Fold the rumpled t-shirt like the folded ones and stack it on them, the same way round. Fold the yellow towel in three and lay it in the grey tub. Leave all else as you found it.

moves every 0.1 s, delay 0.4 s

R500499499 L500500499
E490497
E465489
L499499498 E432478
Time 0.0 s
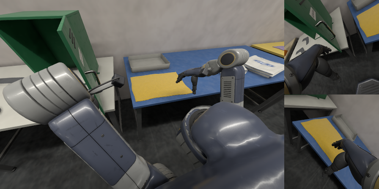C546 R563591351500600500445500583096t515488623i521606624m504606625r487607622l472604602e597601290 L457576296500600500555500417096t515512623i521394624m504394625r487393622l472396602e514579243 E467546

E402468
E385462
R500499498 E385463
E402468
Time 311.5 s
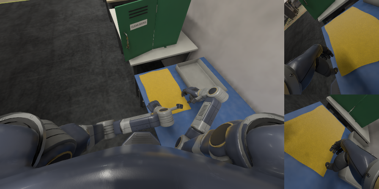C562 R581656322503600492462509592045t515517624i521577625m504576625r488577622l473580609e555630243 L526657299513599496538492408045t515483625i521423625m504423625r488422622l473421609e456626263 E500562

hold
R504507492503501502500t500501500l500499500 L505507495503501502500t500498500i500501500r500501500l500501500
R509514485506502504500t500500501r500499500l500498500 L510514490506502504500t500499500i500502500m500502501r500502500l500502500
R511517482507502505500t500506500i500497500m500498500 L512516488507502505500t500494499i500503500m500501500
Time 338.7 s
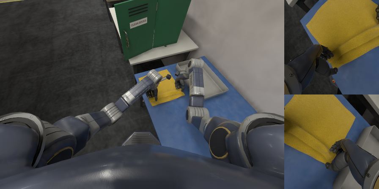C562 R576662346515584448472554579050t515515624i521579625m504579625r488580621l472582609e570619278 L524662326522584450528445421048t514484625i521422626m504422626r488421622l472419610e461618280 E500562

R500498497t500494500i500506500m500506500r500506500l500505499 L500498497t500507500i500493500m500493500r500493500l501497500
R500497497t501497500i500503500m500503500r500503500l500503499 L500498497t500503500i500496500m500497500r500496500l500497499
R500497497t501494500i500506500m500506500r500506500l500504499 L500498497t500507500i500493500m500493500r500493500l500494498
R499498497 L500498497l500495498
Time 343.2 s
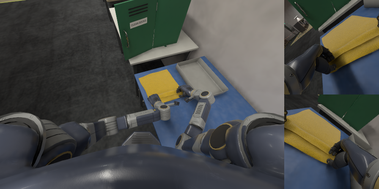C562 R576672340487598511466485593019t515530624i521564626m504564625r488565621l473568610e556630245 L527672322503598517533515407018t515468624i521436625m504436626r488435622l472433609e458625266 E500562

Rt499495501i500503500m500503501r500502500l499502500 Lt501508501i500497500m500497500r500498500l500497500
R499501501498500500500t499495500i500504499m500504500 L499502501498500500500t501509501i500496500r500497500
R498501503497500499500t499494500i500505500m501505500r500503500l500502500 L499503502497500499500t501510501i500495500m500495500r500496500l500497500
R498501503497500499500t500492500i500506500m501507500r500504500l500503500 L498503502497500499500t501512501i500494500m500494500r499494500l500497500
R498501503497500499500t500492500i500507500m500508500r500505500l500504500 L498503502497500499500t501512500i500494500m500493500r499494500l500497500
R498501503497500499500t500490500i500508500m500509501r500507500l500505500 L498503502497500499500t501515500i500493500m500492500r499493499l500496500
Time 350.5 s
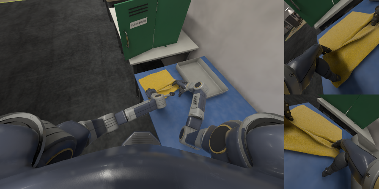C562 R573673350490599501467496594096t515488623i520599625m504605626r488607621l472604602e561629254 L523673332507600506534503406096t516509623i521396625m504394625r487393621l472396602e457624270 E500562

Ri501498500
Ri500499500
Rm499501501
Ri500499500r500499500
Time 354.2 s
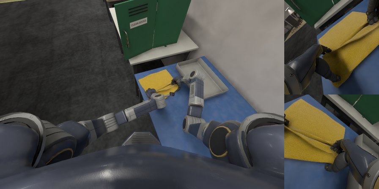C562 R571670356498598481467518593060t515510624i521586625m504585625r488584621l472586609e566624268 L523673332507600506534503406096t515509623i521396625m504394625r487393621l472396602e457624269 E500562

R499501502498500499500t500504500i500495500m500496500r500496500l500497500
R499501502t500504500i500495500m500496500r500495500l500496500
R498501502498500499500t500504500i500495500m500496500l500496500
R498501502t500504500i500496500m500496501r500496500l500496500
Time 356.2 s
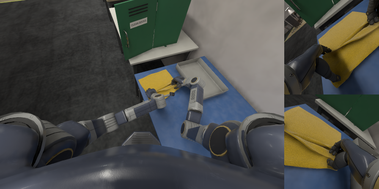C562 R569673359488599508466488593014t516535623i521564624m504564624r488563622l473565609e563627260 L523673332507600506534503406096t516509623i521396625m504394625r487393621l472396602e457624269 E500562

Rt499495502i500501501l500498500
Rt499495502i500502501r500498500
Rm500500501
Rl500499500
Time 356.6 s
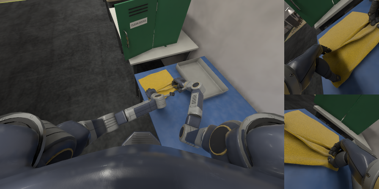C562 R569673359486598515466481592010t516537622i521562624m504563624r488560622l473562609e562628256 L523673332507600506534503406096t516509623i521396625m504394625r487393621l472396602e457624270 E500562

Rt499497501m500500501r500498500
Rl500499500
Rl500499500
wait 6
Rt500497501
hold
hold
R500501498500500501500m500499500
hold
Rr500498500l500499500
hold
hold
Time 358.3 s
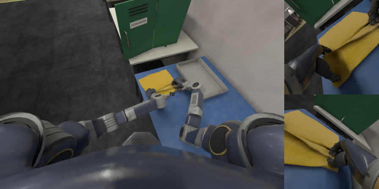C562 R569673359485598515466481592012t516535624i521563625m504562625r488559622l473560609e562628257 L523673332507600506534503406096t516509623i521396625m504394625r487393621l472396602e457624270 E500562

Rr500499499
hold
hold
hold
Ri501500500
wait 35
R500502497m500501500l500501500
R501502496500501500500t499496500i500501500m500502500r500503500l499504500
R501502495t499489501i500507501m500508501r500510500l499511500
R501502495t499492501i500504501m500505501r500508500l500508500
R501502496499500500500t499484501i499511500m500512500r500512500l500512500
R501502497498500500500t499488501i499505500m500506500l500504500
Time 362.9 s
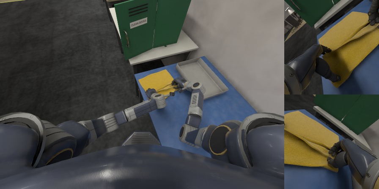C562 R570673359485598515467480592012t516535623i521563625m504562625r488559622l473560609e561628256 L523673332507600506534503406096t516509623i521396625m504394625r487393621l472396602e457624269 E500562

R501502497497500499500t500479501i499511500m500513500r500514500l500509500
R500502496t500483501i500506500m500507501r500508500l500503500
R500502496498500499500t500477501i500511500m500512501r500510499l500507500
R500502496t500480501i500505500r500502500
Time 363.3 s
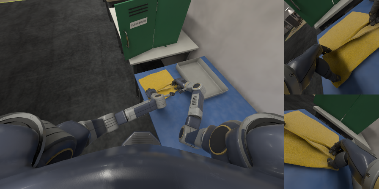C562 R570673358485598514467481593027t515529623i521571625m504571625r488571621l472573610e561628256 L523673332507600506534503406096t516509623i521396625m504394625r487393621l472396602e457624270 E500562

R500502496t500479500m500511500r500501500l500506500
R500504495498500500500t500481499i500502500r500501501l500505500
R501504495t499485499m500500499
R501504496499500500500t499486499i501503500m500498500r500504500l500504499
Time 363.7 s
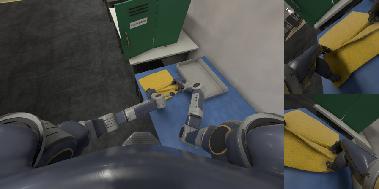C562 R571673357486598512467484593046t515518624i521580625m504579625r488581621l472578610e561628256 L523673332507600506534503406096t516509623i521396625m504394625r487393621l472396602e457624270 E500562

R501504495t499504501i500496500m500498500r500497500l500497500
R500504495499500499500t499503501i500504500m500502501r500504500l500502500
R500504495t499505500i500504500l500504500
R500503496t499501500i500507500m500504500r500507500l500508499
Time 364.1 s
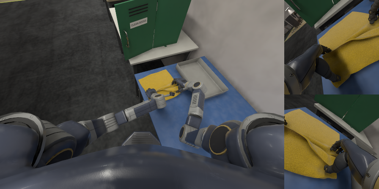C562 R571672356487599509467487594067t516502624i521583625m504585625r488583622l472585609e562628256 L523673332507600506534503406096t516509623i521396625m504394625r487393621l472396602e457624270 E500562

Ri500504500
R500503497500500500500t499496500i500504500m500503500r500504500l500503499
R500503496t499495500i500503500m500503500r500503500l500502499
R501503496t498493500r500503500
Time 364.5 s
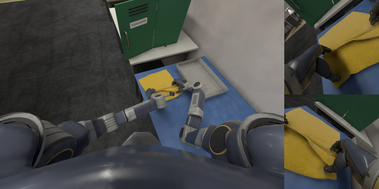C562 R571673355488599508467489594065t515506624i521586625m504587626r488586622l472588609e561628256 L523673332507600506534503406096t516509623i521396625m504394625r487393621l472396602e457624270 E500562

R501503495500500500500t499490500i500503500m500503500r500503500l500504498
R501503495
R500503496500499500500t499488499i500504500m500504500r500504500l499506498
R500503496t499489499i500504500m500504500r500504500l499506498
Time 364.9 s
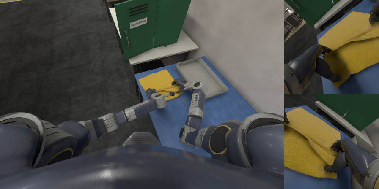C562 R572673354488599507467489594070t515506624i521590625m504591625r488591622l473590609e561628255 L523673332507600506534503406096t516509623i521396625m504394625r487393621l472396602e457624270 E500562

R501503495500500500500t499489499i500504500m500504500r500504500l499506497
Rt500492499i500503500m500503500
Rl500502499 Lt500499500
Rt500498499
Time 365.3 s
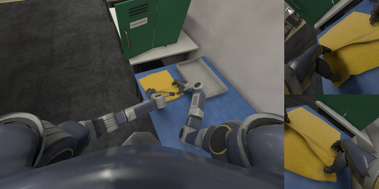C562 R572673353488599506467491594084t514496624i521595626m504595625r488595622l472595607e561628255 L523673332507600506534503406096t516509623i521396625m504394625r487393621l472396602e457624270 E500562

Rt500500499
Rt500501500
Rt500503500
R500502498t500504501
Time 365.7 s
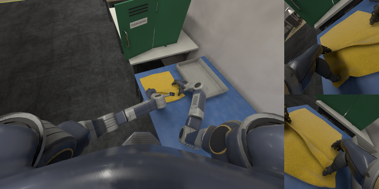C562 R572673352489599505467491594093t514490624i521598625m504598625r488598622l472598605e561629255 L523673332507600506534503406096t516509622i521396625m504394625r487393621l472396602e457624270 E500562

Rt500505501
Rt500505501
Rt500506501
R499502499t500507501
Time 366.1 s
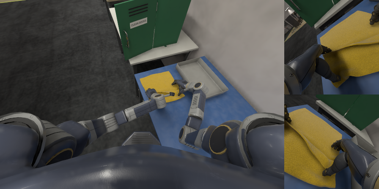C562 R572673352489599505467491594092t515491623i521598625m504598625r488598622l472598605e561629255 L523673332507600506534503406096t516509622i521396625m504394625r487393621l472396602e457624270 E500562

hold
Rt501507502
Rt501507502
hold
Rt500508501
hold
Rt500507501
hold
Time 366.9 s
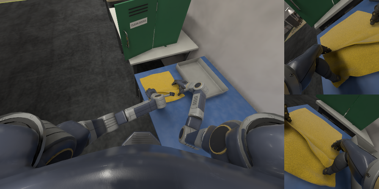C562 R572673352489599505467492594089t515494624i521598625m504598625r488598622l472598605e561629255 L523673332507600506534503406096t516509622i521396625m504394625r487393621l472396602e457624270 E500562

Rt500506501
hold
hold
hold
hold
hold
Rt500505501
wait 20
Rt499504501
hold
hold
Lt501499500
Rt500503501i500499500l500501499
R499500498t500505501i500498500m500499500r500495500l500496502
R498497497502500501500t500501500i500499500r500500499l500501499
R498494496503500502500t500503500i500498500r500496500l500496502
R498492495t501498499i500500499r500502500l501500500
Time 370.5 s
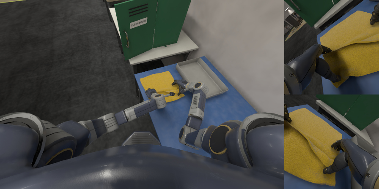C562 R572673352489599505467492594087t515496625i521598626m504598625r488598622l472598605e561629255 L523673332507600506534503406096t516508622i521396625m504394625r487393621l472396602e457624270 E500562

R498492496502500501500t501502500i500498500m500499500r500496500l500497501
R498491496502500501500t500500499m500498500r500499500l499501500
R499494496502500501500t500503501i500497501m500499500r500495500l499497501
R500497496502500501500t500501500i500498500m500499500r500499500l500499500
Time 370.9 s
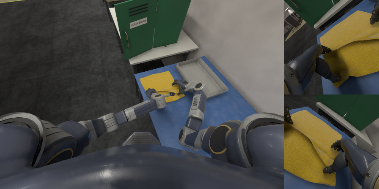C562 R571670350487599507467489594083t515498625i521595625m504597625r488595622l473595607e560629253 L523673332507600506534503406096t516508622i521396625m504394625r487393621l472396602e457624269 E500562

R501499496502500501500t500502500i500499500r500499500
R501499497t500509500i500497500m500498500r500498500l500499501
R500499497501500500500t500503500i500496500m500495500l500498501 L499500499
R500500496502500500500t500503500i500496500r500495500l500496502
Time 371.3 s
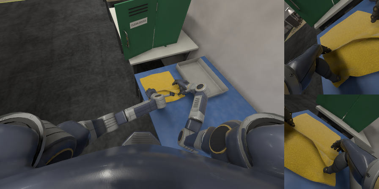C562 R571668349485598510467485593079t515500625i521593626m504595625r488591622l473593608e559629251 L523673332507600506534503406096t516508622i521396625m504394625r487393621l472396602e457624269 E500562

R500500496502500501500t500502500i500496500m500495500
R501499496i500496500m500495500r500495500l500495501
R501499496501500500500i500496500m500495500l500496500
R500499496502500500500t500502500i500496500m500495500r500495500l500497500
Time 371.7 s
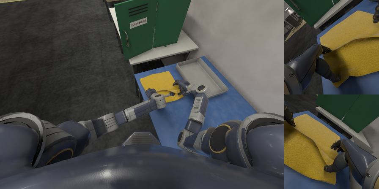C562 R572668348485598512467483593071t515505625i521589626m504591625r488589622l473591609e558629249 L523673332507600506534503406096t516508622i521396625m504394625r487393621l472396602e457624269 E500562

R500499496t500502500i500496500m500495500l500497500
R501499496501500501500t500505500i500496500m500495500r500495500l500496500
R500499496502500501500t500503500i500495500m500495500
R500500496t500505500i500495500m500495500r500495500l500497500
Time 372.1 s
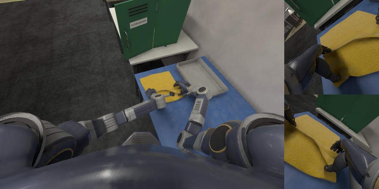C562 R572668346484598515467481593062t515507625i521584626m504585625r488583622l473585609e557630248 L523673332507600506534503406096t516508622i521396625m504394625r487393621l472396602e457624269 E500562

R501500496501500500500i500495500m500495500l500496500
R501499496502500500500t500505500i500495500m500495500r500495500
R500499496t500504500i500496500m500495500l500497500 Lt500500501
R500499496501500501500t500505500i500495500m500495500r500495500l499496500
